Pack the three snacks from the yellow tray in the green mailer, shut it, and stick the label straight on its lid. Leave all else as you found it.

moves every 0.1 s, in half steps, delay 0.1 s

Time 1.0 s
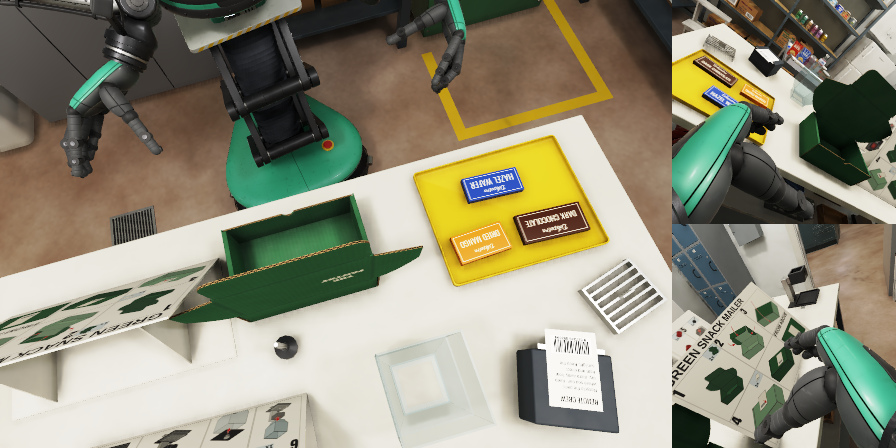C570 R410632327524551418404500472096t515488623i521606624m504606625r487607622l472604602e345584375 L526651382425528440436494576096t515512623i521394624m504394625r487393622l472396602e508694482

hold
B500503496
B499511487
B497522473
B496533460
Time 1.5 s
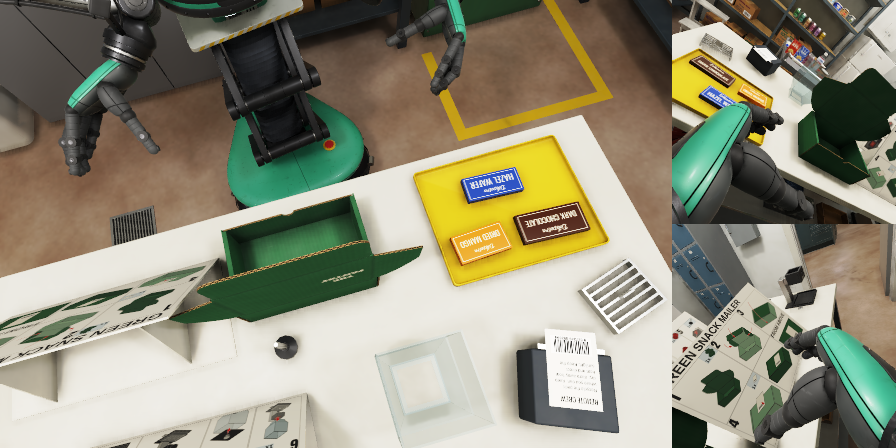C570 R408632330520551417403501477096t515488623i521606624m504606625r487607622l472604602e346584380 L526651380422528444440494580096t515512623i521394624m504394625r487393622l472396602e513694481

B496542449
B496549441
B496553436
B496554434
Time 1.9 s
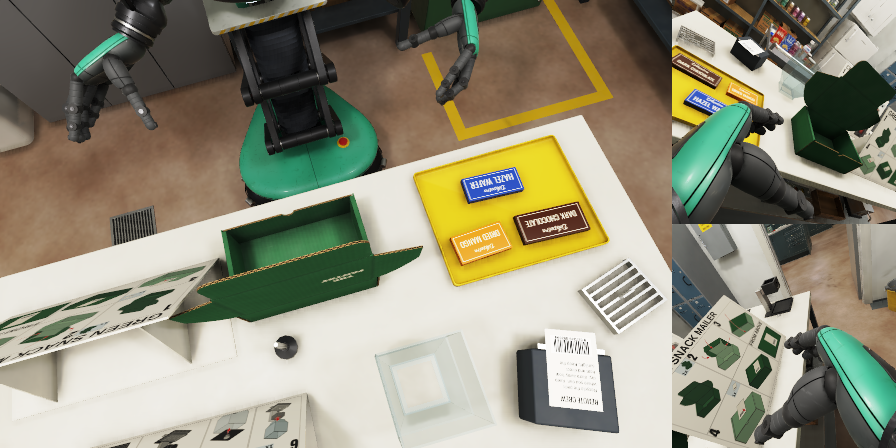C570 R406632343507551414400500491096t515488623i521606624m504606625r487607622l472604602e352584403 L530651375415528455452494588096t515512623i521394624m504394625r487393622l472396602e533694476

B496552435
B496549440
B497542448
B497534459
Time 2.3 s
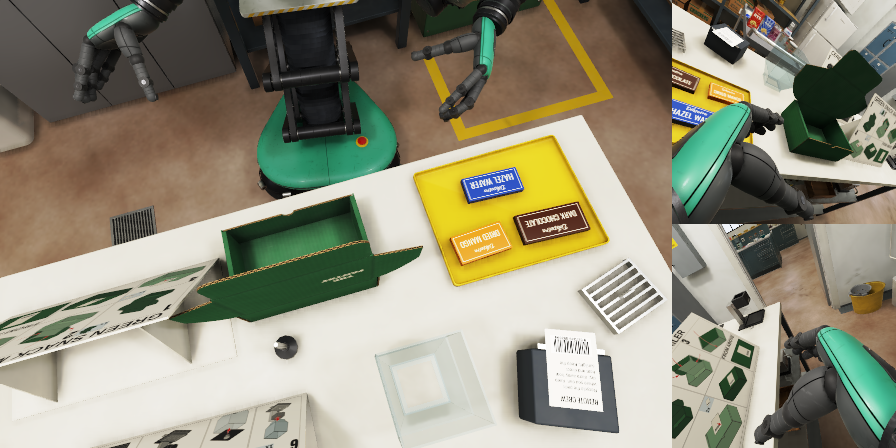C570 R405632358493551414400500509096t515488623i521606624m504606625r487607622l472604602e362584426 L533651368409528471468494594096t515512623i521394624m504394625r487393622l472396602e552694468

B498523472
B498512486
hold
hold
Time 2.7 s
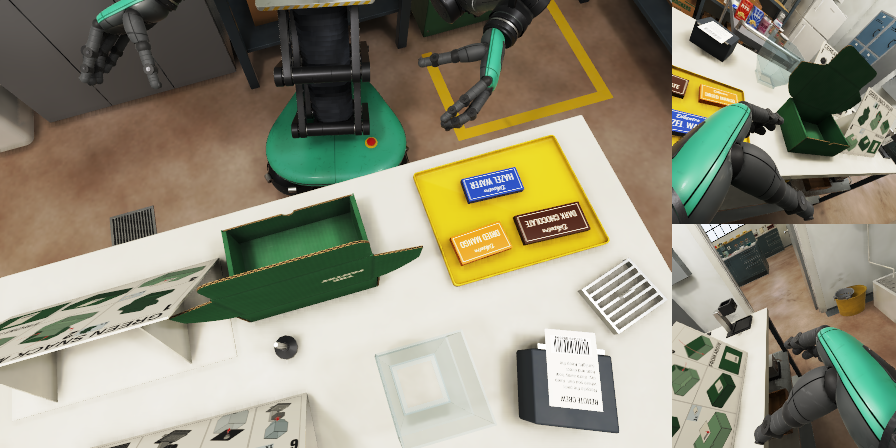C570 R405632362488551415401500514096t515488623i521606624m504606625r487607622l472604602e365584433 L533651366407528475473494596096t515512623i521394624m504394625r487393622l472396602e558694464

hold
hold
hold
hold
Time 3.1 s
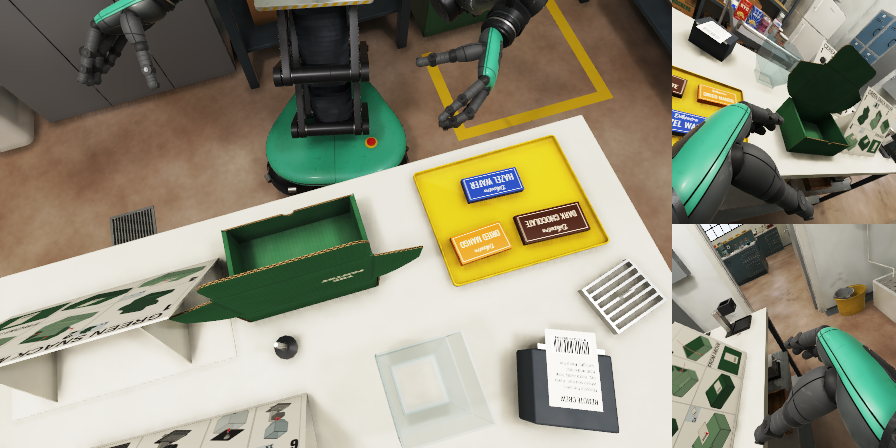C570 R405632362488551415401500514096t515488623i521606624m504606625r487607622l472604602e365584433 L533651366407528475473494596096t515512623i521394624m504394625r487393622l472396602e558694464

hold
hold
R500502500
R503506501503500497500
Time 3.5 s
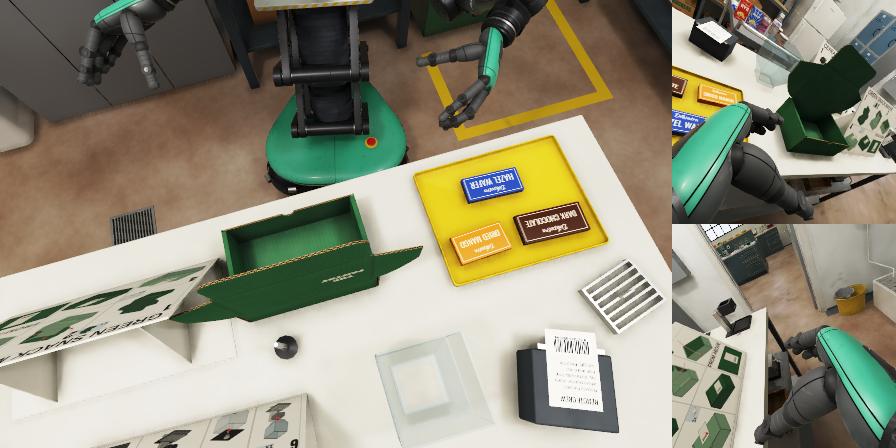C570 R405632362488551415401500514096t515488623i521606624m504606625r487607622l472604602e365584433 L533651366407528475473494596096t515512623i521394624m504394625r487393622l472396602e558694464

R504516505507500490500
R505526506510500483500e492506506
R509538509514500476500e491506509
R515544513519502470500e488510508
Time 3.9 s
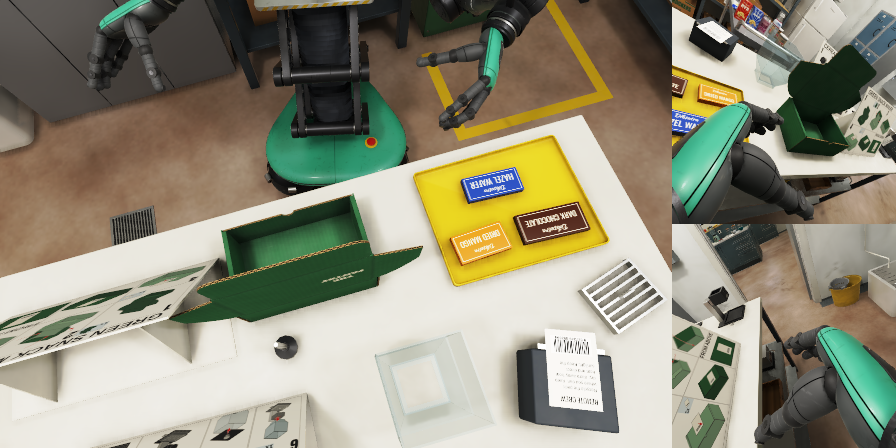C570 R407639364495559420402512514096t515488623i521606624m504606625r487607622l472604602e364585434 L533651366407528475473494596096t515512623i521394624m504394625r487393622l472396602e558694464

R522552519522502462500e486516508
R530556524524502454500e484516514
R540560530525504447500e482520514
R551558536529506441500e480524513
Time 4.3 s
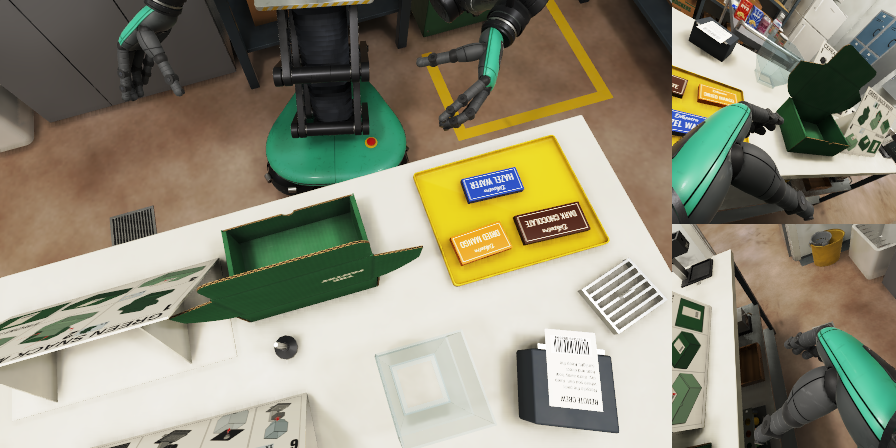C570 R413650369512569429409536520096t515488623i521606624m504606625r487607622l472604602e361588436 L533651366407528475473494596096t515512623i521394624m504394625r487393622l472396602e558694464

R564550541532510433500e478526514
R579538546533512426500e477528517
R591524547532516420500e475532518
R599506546533522413500e476536520
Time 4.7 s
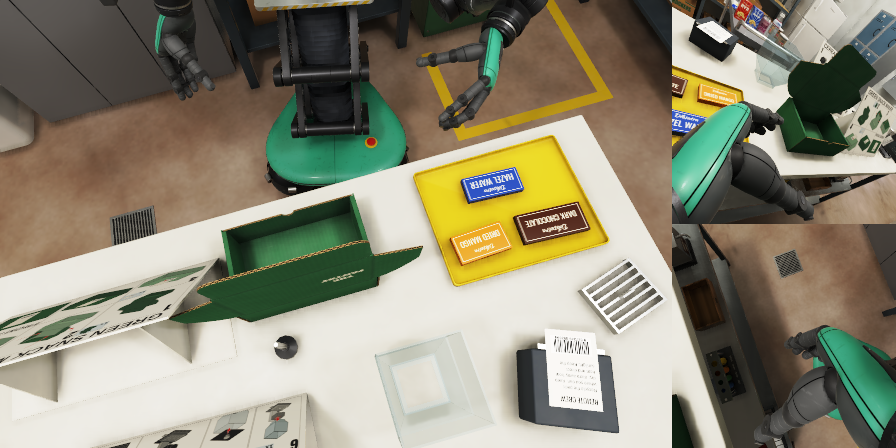C570 R430658379542570442439569540096t515488623i521606624m504606625r488607622l472604602e357593438 L533651366407528475473494596096t515512623i521394624m504394625r487393622l472396602e558694464

R604482541534526408500e475538522
R606456532536530403500e474546520
R600430519537536400500e476548520
R588408505540542399500e477548521
